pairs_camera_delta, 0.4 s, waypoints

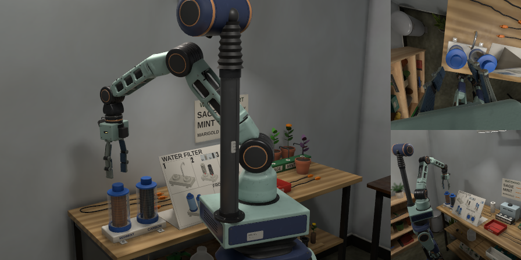R -290 147 1631, 2 98 22, 49 -20 85, 70. Base. Camera 777, -1 -97 -23

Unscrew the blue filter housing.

position x=-1 y=+7 z=+3 rotation rx=+0.5 ry=+0.6 rz=-0.2
